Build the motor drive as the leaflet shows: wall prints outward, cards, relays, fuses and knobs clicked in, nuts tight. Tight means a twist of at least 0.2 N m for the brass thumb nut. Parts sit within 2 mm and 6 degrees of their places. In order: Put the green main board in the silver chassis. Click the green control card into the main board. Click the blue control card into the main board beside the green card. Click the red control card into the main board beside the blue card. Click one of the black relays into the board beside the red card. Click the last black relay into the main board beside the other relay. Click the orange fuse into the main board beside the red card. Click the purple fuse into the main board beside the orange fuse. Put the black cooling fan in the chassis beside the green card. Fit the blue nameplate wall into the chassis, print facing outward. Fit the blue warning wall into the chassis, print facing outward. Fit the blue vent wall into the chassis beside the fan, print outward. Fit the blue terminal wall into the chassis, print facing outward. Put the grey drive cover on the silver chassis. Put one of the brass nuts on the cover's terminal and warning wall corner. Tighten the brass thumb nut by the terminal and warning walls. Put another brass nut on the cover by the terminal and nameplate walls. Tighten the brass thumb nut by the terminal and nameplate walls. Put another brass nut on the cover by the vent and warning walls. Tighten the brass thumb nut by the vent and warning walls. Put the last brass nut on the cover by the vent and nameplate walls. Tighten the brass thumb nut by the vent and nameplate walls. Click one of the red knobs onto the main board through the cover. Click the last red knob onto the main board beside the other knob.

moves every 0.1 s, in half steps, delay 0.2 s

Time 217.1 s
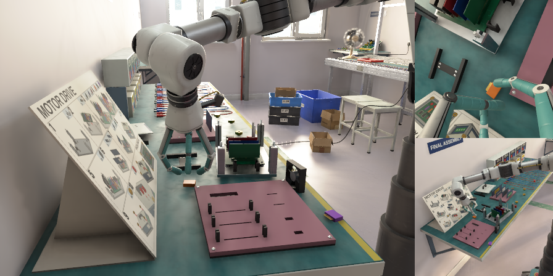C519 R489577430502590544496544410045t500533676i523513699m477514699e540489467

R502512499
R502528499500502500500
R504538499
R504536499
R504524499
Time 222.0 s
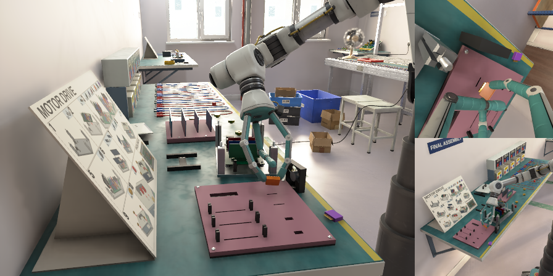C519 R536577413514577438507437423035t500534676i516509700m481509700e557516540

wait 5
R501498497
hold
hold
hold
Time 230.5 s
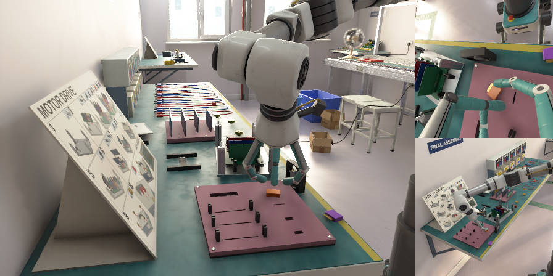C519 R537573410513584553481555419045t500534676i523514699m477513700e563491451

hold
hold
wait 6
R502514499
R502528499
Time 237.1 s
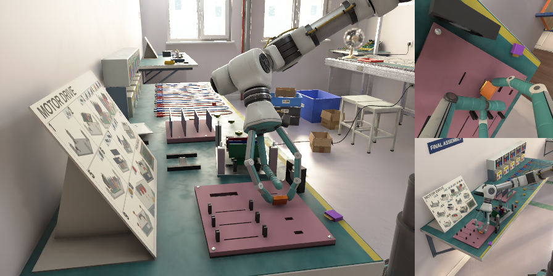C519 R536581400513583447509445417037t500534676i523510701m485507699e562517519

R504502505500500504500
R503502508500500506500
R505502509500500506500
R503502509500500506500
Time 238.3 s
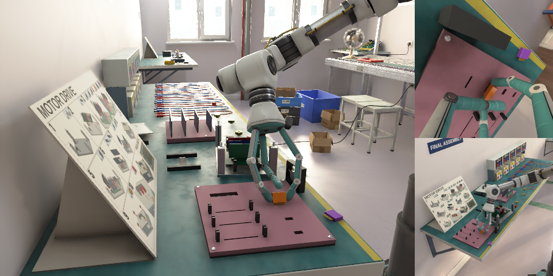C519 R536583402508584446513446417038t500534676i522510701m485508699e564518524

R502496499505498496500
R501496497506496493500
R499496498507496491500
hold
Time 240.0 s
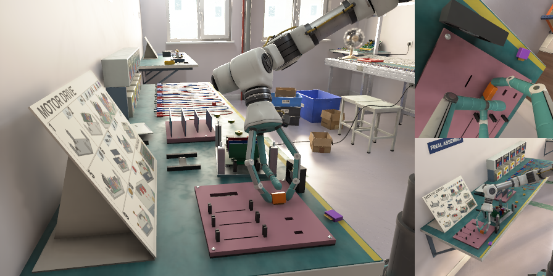C519 R536583402512586450512448415037t500534676i522509701m485508699e562517520

hold
R503498497499500503500
R504498494500500504500
R504500494500500504500
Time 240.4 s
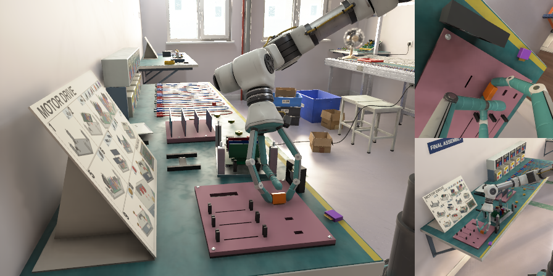C519 R536583402510586449513448415037t500534676i522509701m485508699e562517521

R505500496500500504500
R503502497
hold
R503500497
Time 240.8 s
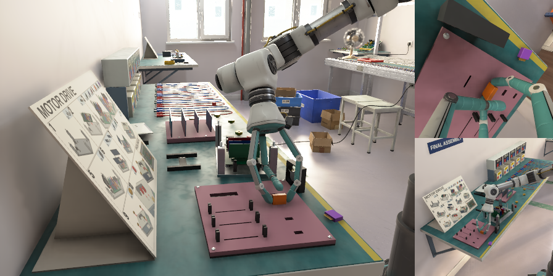C519 R536583402508586449514448416037t500534676i522509701m485508699e562517521

R503500497
hold
hold
R503500497
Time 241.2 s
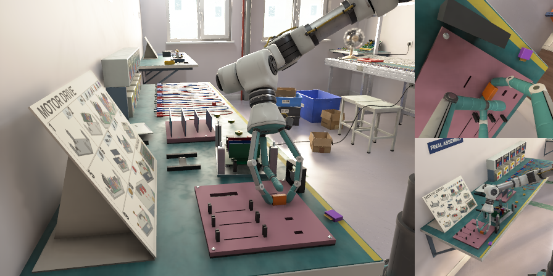C519 R536583401508585449514448416037t500534676i522509700m485508699e563517521

R503502497
hold
hold
R503500497i503502500m493504500
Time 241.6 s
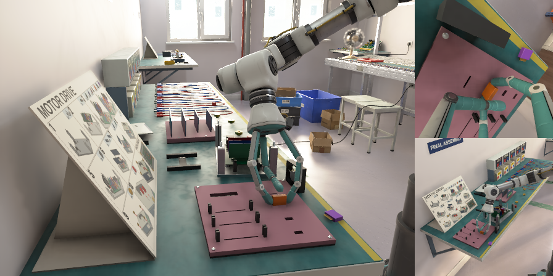C519 R536583401508585449514448416037t500534676i522509700m485508699e563517521

Ri505503500m494504499
Ri506503500
Ri502502500m494504500
Ri498501500m497502501
Ri496501499
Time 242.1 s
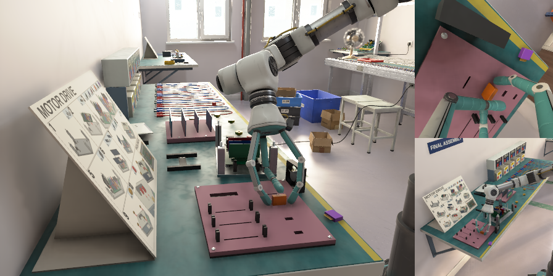C519 R536584401508585449514448416046t500534676i527511700m479512699e563517521

R502498499m501500500
Ri498501499
Rm501500500
hold
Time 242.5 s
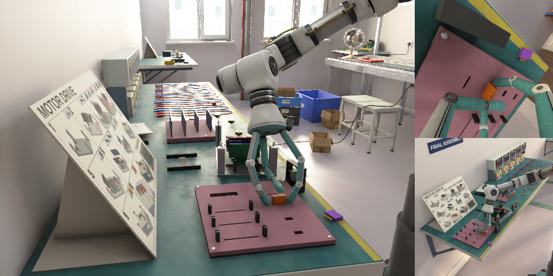C519 R536584401508585449514448416046t500534676i524512700m476514699e563517521

hold
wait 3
R502496499
R502482499
R503466497503500501500
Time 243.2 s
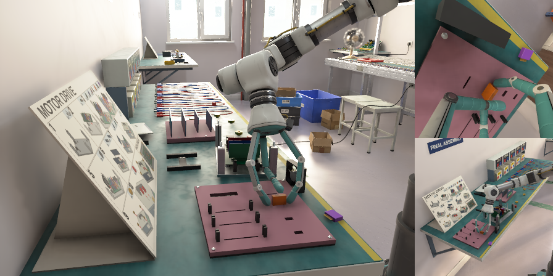C519 R536584401508585449514448416045t500534676i523513699m477514699e563517521

R505452492513500501500
R508450486527500503500
R508456480540502504500
R508470476550502507500
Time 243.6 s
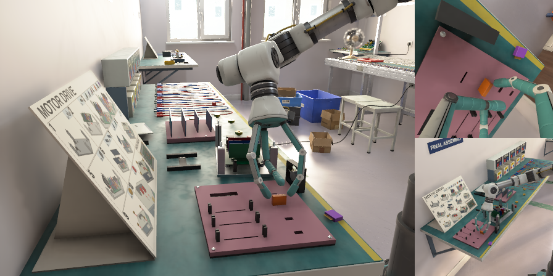C519 R536578401508587452515451414045t500534676i523513699m477514699e561515520

R510482475552502509500
R510488475552502509500
R509492478548502508500
R508494482541502506500
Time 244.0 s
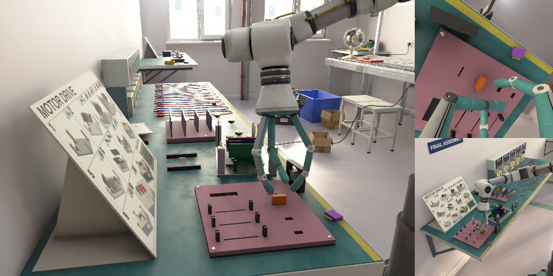C519 R537575399504597478515477404045t500534676i523513699m477514699e554505504

R505496490527502505500
hold
hold
hold
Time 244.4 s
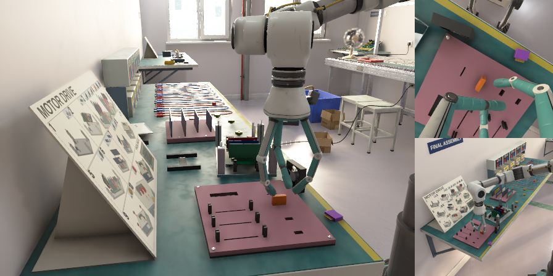C519 R538574397500600500514500401045t500534676i523513699m477514699e552499486

hold
R504504499t500469517i492496500m508495500
R504510499t500452523i493496500m507496500
R502516499t500454519
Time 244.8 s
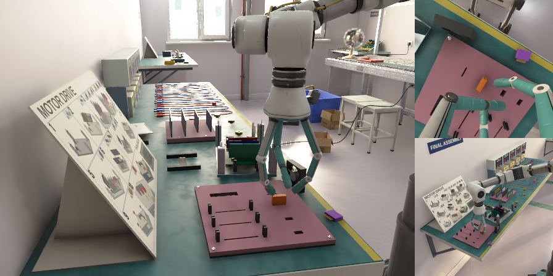C519 R538574398500600500514500401045t500533677i523513699m477514699e552498485

R501518497
R502522499
R504524499
R502520499t500499500
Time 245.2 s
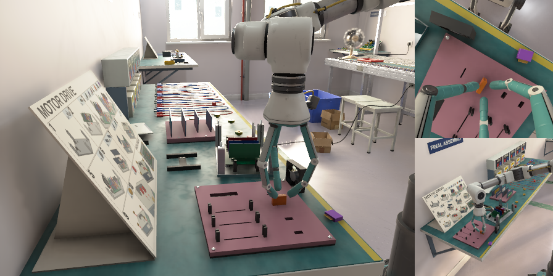C519 R537577398500600500514500401024t500483699i516509699m484510699e553499485

R504510499498498501500
hold
hold
R502498499
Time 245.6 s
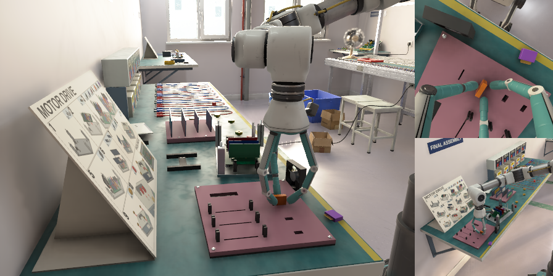C519 R538580398500600500515500401025t500482699i516509699m484510699e553501485

Rt500502500i498499500m502499500
Rt500505500i496498500m504497500
R503498501i496498500
Rt500505500i496498500m504498500
Rt500505500i496498500m504498500
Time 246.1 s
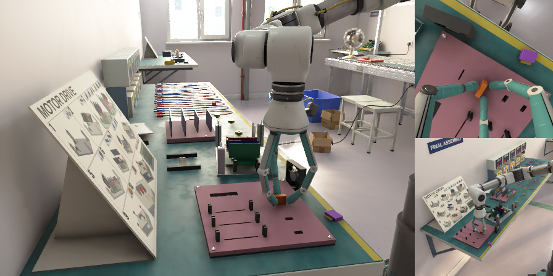C519 R538580398500600500515500401021t500484699i514509699m485509699e553501486

Rt500501500i496497500m504498500
Rt500499500i496497500m500499500
Ri496496500
Ri495497500
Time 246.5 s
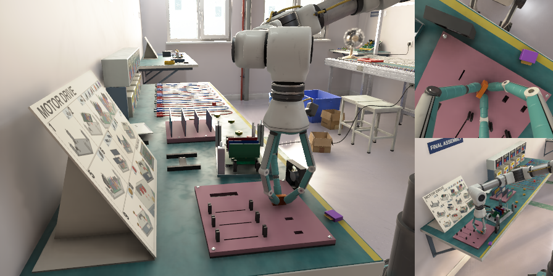C519 R538580398500600500515500401013t500487700i511507700m489507700e553501486

Rt500514495i486491493m516491493
Rt500527489i471483484m532482484
Rt500537482i462476474m541476475
R502494499i465476476m535477478
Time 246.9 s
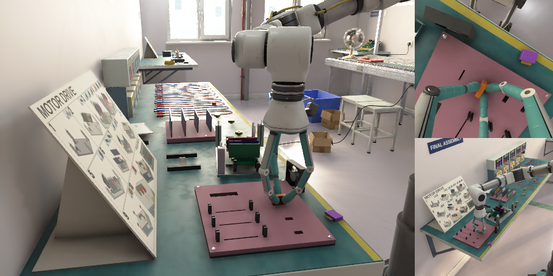C519 R538580398500600500515500401008t500486700i506505700m491505699e553501486

R502480499i465475476m534476478
R503462501t500533485i466474476m534475478
R500450513500502500500i466473476
R497448527
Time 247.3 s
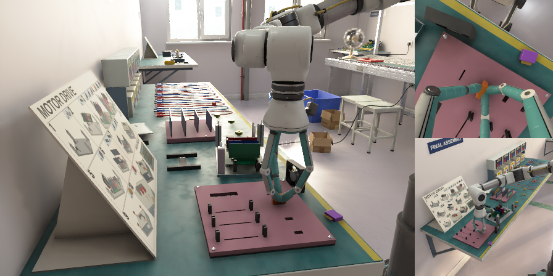C519 R538580398500600500515500401002t500490698i503505698m496505697e553501486

R495454544500502500500i467472476m533474478
R493462556500504500500
R493470562
R491476569498504501500
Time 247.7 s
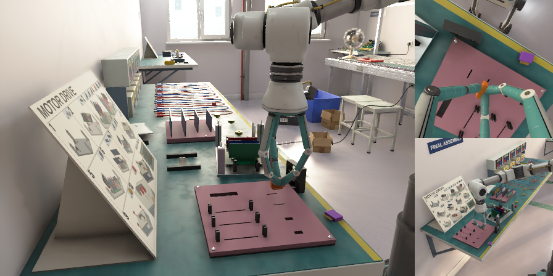C519 R537571402500600499514499401002t500489698i503505698m496505697e551497490

R490476583497504499500i468472476m532473479
R487474598497506499500
R485470614497506499500
R484468623497506499500
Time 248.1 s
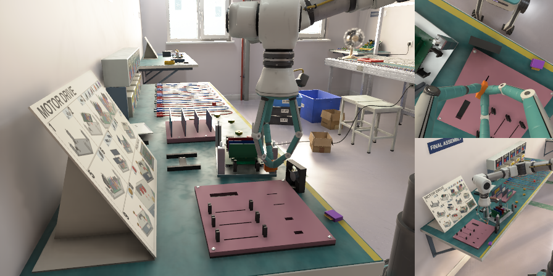C519 R535567414499600498512498401002t500489698i503505698m496504697e550496503

R484468619497506499500i469471477m531473479
R485472610498506501500
R487478603498506501500
R487480598
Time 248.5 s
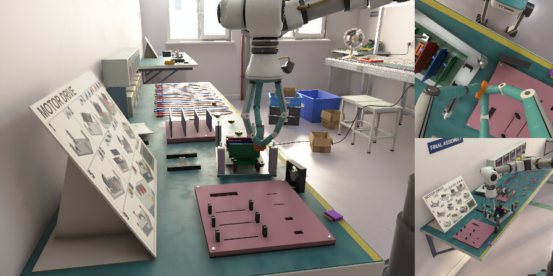C519 R532562434500600496508496400002t500489698i503504698m496504697e552494524

R487486598499506498500m530473480
R487494598499506498500
R488508596497506499500
R489522591i470470477m529473480
